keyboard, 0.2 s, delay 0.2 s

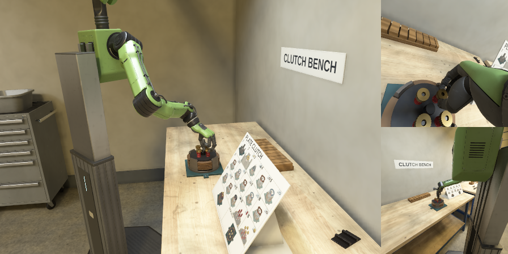R 59 534 1245, 2 100 0, 89 -2 -46, 16, tips 14 31 124, 25 63 125, 6 59 124, -10 40 63. Base. Camera 646, -2 32 95, 100 5 0

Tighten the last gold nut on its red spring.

> f1 e4 x14 thumb 0 2 -1 index 0 -1 0 middle -1 -2 -1 ring 0 1 -3
